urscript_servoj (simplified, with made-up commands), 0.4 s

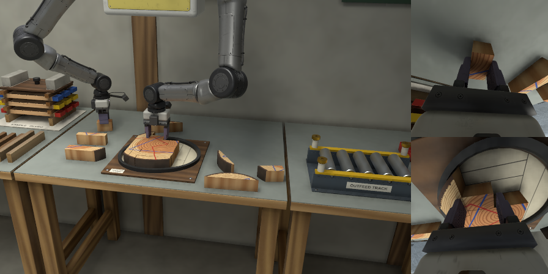R joints -19 7 -62 95 -14 -79 65, 61 31 867, 0 0 -100, -1 -100 0, 61. L joints -10 47 -44 99 27 -59 -29, 214 319 851, 0 0 -100, -95 -30 1, 34. Torso joints 631. Base. Camera -1248 -352 1454, 91 13 -40, 15 -99 2
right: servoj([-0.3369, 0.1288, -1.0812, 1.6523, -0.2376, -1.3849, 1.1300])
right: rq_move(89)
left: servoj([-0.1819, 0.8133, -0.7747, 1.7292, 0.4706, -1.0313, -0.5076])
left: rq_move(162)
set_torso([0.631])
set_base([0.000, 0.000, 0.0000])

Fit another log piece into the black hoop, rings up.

right: servoj([-0.3455, 0.1997, -1.1133, 1.7815, -0.2208, -1.4534, 1.0803])
right: rq_move(116)
left: servoj([-0.2059, 0.8957, -0.7517, 1.9009, 0.4890, -1.1153, -0.4629])
left: rq_move(184)
set_base([0.000, 0.000, 0.0002])
